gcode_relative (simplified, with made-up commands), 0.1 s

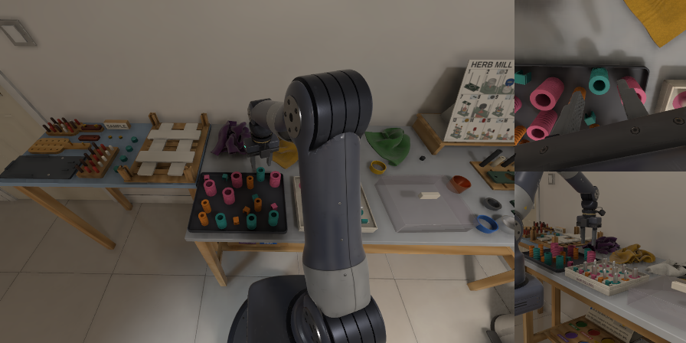R 538 139 890, 0 -1 -100, 30 -96 0, 48. Base. Head 0 50. Camera 18 154 1472, 64 0 -77, 0 -100 0

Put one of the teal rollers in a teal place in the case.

G91 G1 X-0.1 Y0.5 Z-9.5
